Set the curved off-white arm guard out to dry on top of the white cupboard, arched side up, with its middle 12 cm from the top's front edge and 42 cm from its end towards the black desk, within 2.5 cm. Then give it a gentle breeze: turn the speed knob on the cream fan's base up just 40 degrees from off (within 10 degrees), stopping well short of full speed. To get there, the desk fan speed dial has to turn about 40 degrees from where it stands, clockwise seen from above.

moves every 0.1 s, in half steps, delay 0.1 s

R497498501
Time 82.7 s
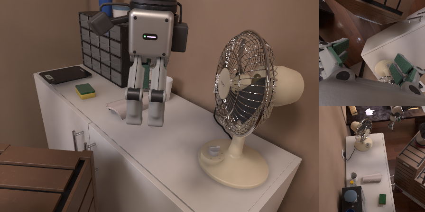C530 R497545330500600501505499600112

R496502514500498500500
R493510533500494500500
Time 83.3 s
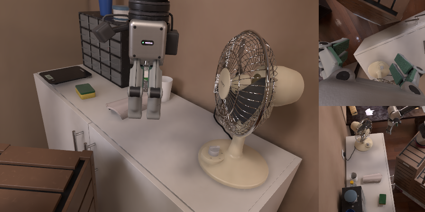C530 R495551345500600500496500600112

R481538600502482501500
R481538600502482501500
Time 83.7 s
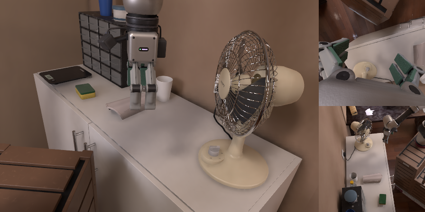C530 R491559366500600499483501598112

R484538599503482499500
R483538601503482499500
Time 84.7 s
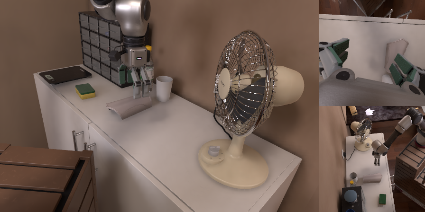C530 R482582421500600499451501587112

R484538599503484499500
R484536599503484499500
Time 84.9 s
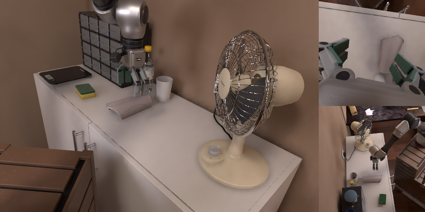C530 R480586432500600499445501584112

R484534592503482499500
R485532586503484499500
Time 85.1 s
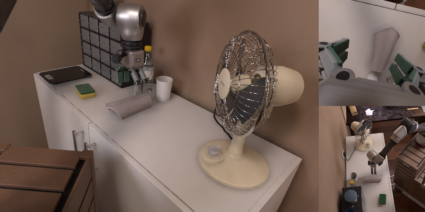C530 R479591443500600499440501580112

R489526569503488499500
R491516547503492499500
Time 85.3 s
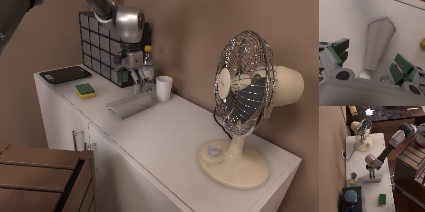C530 R477594452500600499436501577112

R496506524
R497500508502498501500
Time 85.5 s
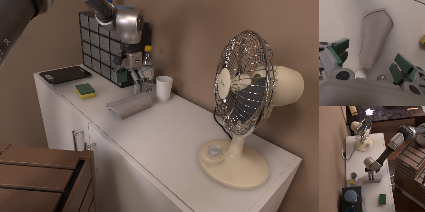C530 R477596456500600499434501575112

hold
R499496497
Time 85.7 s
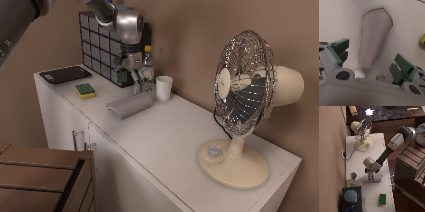C530 R476596457500600500433500575112

hold
hold
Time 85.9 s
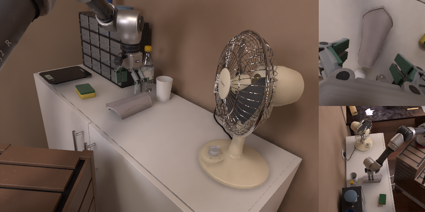C530 R477596457500600500433500575112

hold
R497494498
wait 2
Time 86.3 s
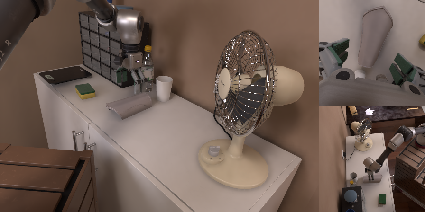C530 R477596456500600500433500575112

R499496497
hold
R498498499
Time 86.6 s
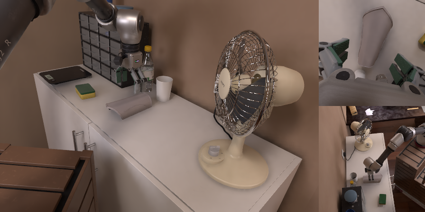C530 R476596456500600500433500575112

R498510499
R499528497
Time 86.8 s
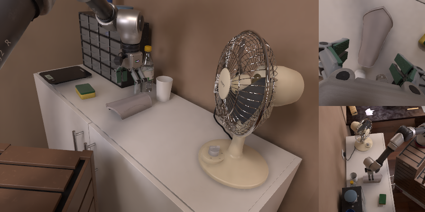C530 R477596456500600500433500575112

R500552496501498498500
R500570496
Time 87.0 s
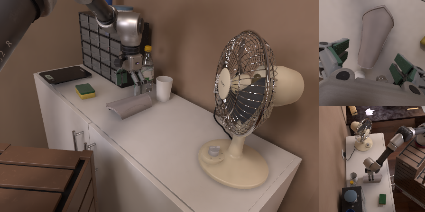C530 R477599456500600500433500575112

R499572497
R498560499
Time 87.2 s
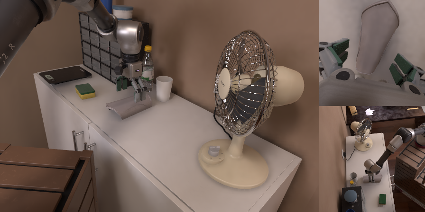C530 R477607456500600500433500574112

R498540499
R499522497
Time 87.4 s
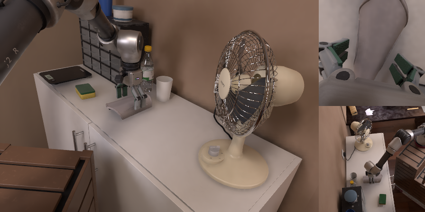C530 R477614456500600500433500574112

R498508499
R497500498500500500500
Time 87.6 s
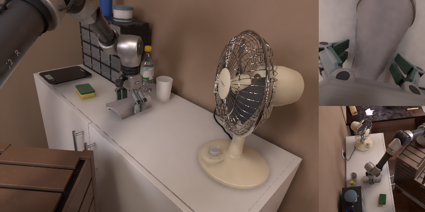C530 R477617456500600500433500574112

hold
R499496497500500500460
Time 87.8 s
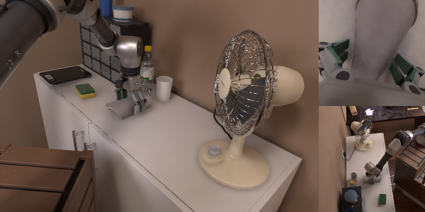C530 R477618456500600500433500574112

R499496497500500500460
R498496499500500500460
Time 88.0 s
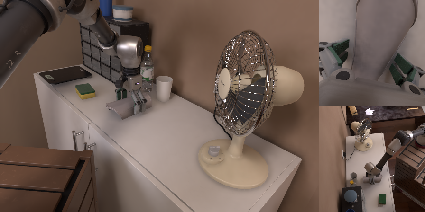C530 R477618456500600500433500574112

R498496499500500500460
R498498499500500500460
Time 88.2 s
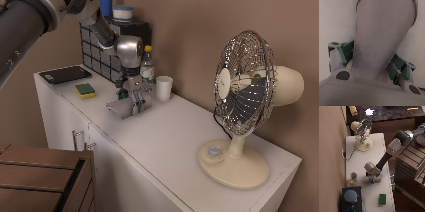C530 R477618456500600500433500574089

R498498499500500500490
R498498499500500500490
R498498499500500500490
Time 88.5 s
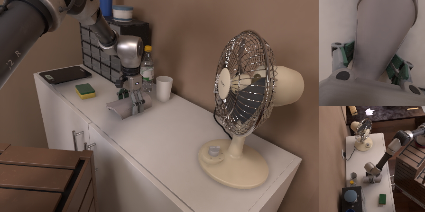C530 R477618456500600500433500574088

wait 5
R498476496
R502454489
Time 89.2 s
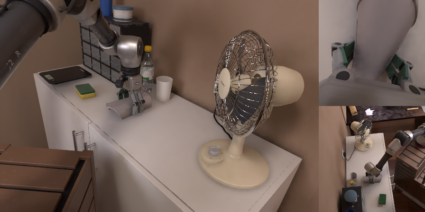C530 R477618456500600499433500574088

R517438466
R534438441
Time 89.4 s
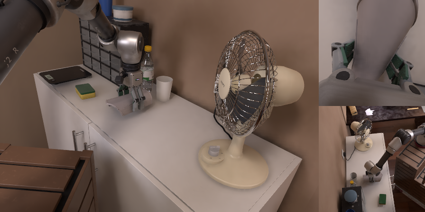C530 R478612454500600500433500574088

R545458422
R552484412
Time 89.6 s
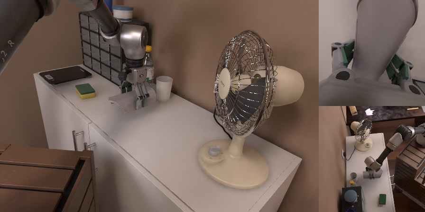C530 R482606447500600501433500574088

R552496408
R552496408
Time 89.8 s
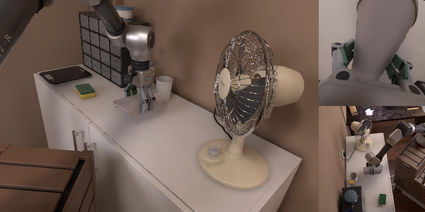C530 R488606437500600500433500574088

R550496411
R544496421
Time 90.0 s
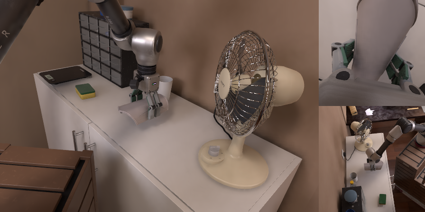C530 R494605427500600500433500574088

R532496442
R518496464
